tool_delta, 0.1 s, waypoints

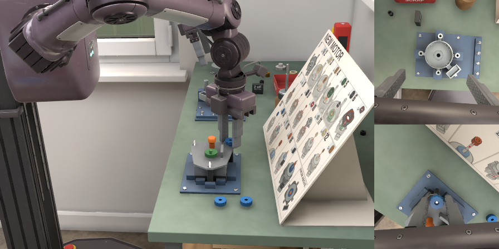R 77 503 970, 0 100 0, 65 0 -76, 30. L 35 425 1360, 30 95 -4, -14 0 -99, 110. Base. Camera 571, -2 43 90, 100 4 0

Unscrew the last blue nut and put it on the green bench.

R500501500499501558500 L500501500500500501500 B500500500
